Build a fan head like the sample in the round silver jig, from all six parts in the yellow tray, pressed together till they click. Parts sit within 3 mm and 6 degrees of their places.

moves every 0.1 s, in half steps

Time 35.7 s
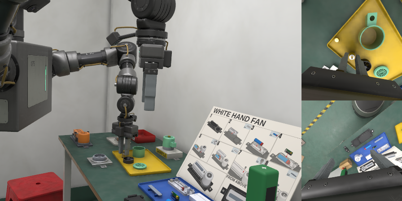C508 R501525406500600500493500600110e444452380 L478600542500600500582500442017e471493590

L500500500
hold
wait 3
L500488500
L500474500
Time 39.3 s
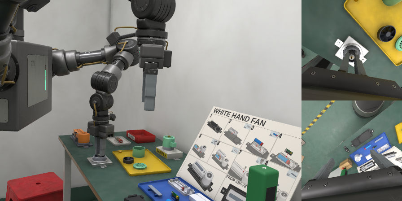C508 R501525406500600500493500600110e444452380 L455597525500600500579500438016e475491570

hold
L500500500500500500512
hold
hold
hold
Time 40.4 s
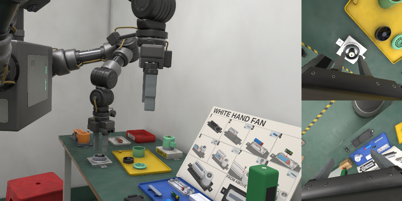C508 R501525405500600500493500600110e444452380 L455592525500600500579500438046e474487572

L554456507e481456530
L579470510
L596488514
L600500513
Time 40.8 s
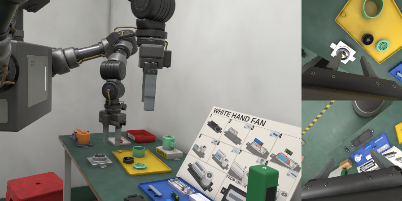C508 R500525405500600500493500600110e444452380 L468585527500600500579500438055e471481578

L590516513
L573528509
L548532506
L525532502
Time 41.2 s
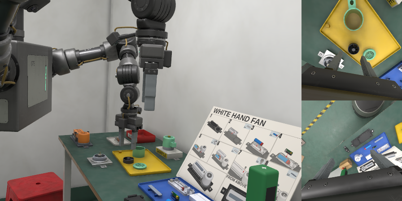C508 R501525406500600500493500600110e444452380 L483589529499600500579500438055e472486579

L508520501
L502510500
hold
hold
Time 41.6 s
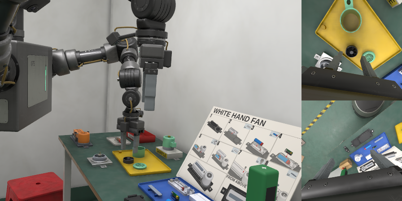C508 R501525406500600500493500600110e444452380 L484592529500600500579500438055e473488579

hold
L500516500
L500532500e506518491
L500546500
L500544500
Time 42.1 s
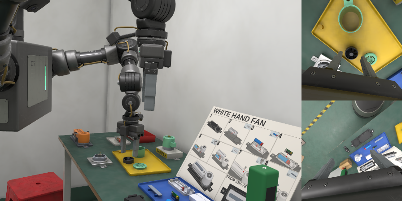C508 R501525406500600500493500600110e444452380 L484597529500600500579500438055e474491578

L500536500
L500524500
L498512500
hold
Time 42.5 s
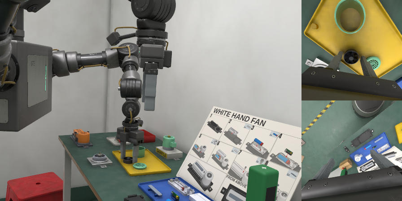C508 R501525406500600500493500600110e444452380 L484603529500600500579500438055e475496577

hold
L500500500
L500500500500500500478
hold
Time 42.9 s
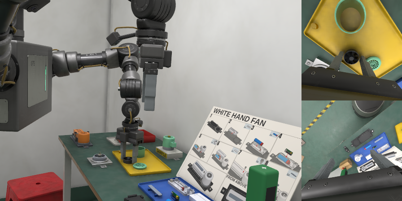C508 R501525406500600500493500600110e444452380 L484603529500600500579500438045e475496577

hold
hold
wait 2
L500488500
L500474500
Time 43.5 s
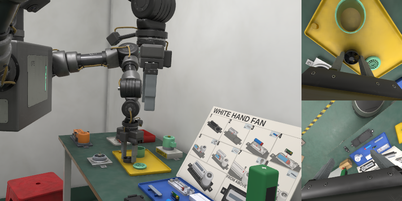C508 R501525406500600500493500600110e444452380 L484602529500600500579500438044e475495577

L500452500
L498438500
L490432500
L477436498
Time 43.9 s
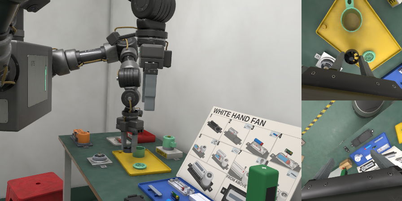C508 R501525406500600500493500600110e444452380 L484592529500600500579500438044e473488579

L450448495e484450501
L425464491
L405482488
L400496485
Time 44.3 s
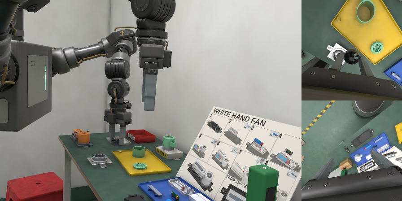C508 R500525405500600500493500600110e444452380 L469584527501600500579499438044e470480579

L408510488
L425520491
L450528495
L471528497
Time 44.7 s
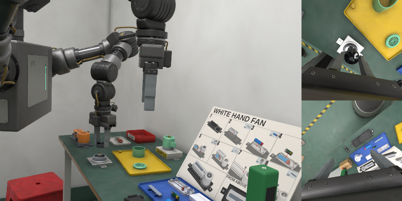C508 R501525405500600500493500600110e444452380 L456588525500600500579500438044e472483573

L487518498
hold
hold
L500500500
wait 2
L500506502503500504500
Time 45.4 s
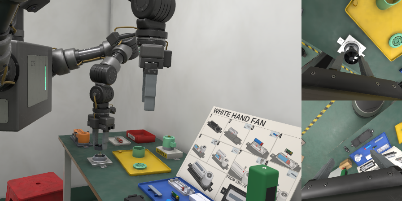C508 R501525406500600500493500600110e444452380 L455590525500600500579500438044e473485572

L500514502505500507500
L500518502
L500516500e502508487
L500514500e503506491
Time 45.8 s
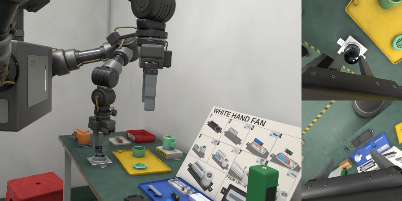C508 R501525405500600500493500600110e444452380 L455592525497600502579504439044e474487571

L500512500
L500510500
L500508500
hold
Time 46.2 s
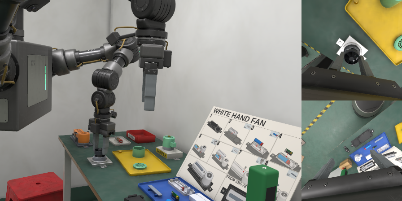C508 R501525406500600500493500600110e444452380 L455594525497600502579504438044e474488570

hold
L500502500500500500511
hold
hold
hold
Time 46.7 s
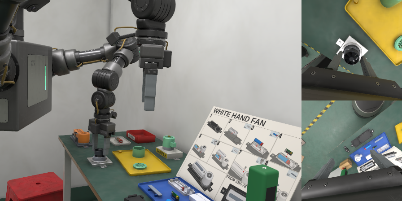C508 R501525406500600500493500600110e444452380 L455595525497600502579504439055e475489570

L498498500
L498486500497500496500
L500474500495500493500
L502478500
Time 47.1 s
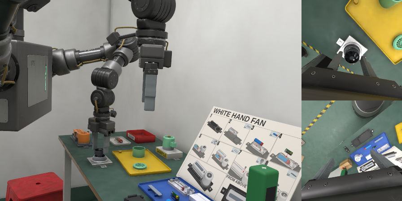C508 R501525405500600500493500600110e444452380 L455592525499600501579501438055e474487571

L500488500
hold
L500500500
hold
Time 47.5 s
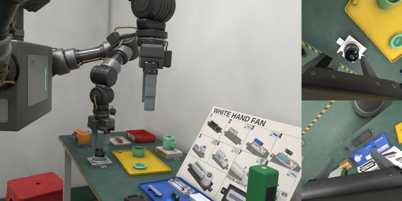C508 R501525405500600500493500600110e444452380 L455591525500600500579500438055e474486571

L500500500500500500481
L498500500
hold
hold
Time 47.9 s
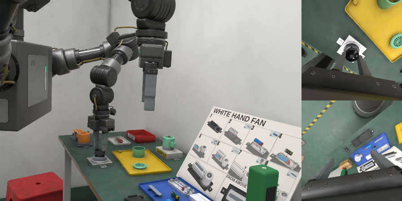C508 R501525406500600500493500600110e444452380 L455591525500600500579500438036e474486571

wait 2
L500502500
L500506500
L500512500
L500518500
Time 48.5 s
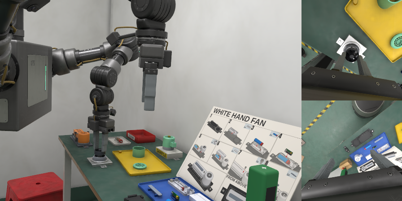C508 R500525406500600500493500600110e444452380 L455592525500600500579500438036e474486571

L500524502
L500530502
L500532502
hold
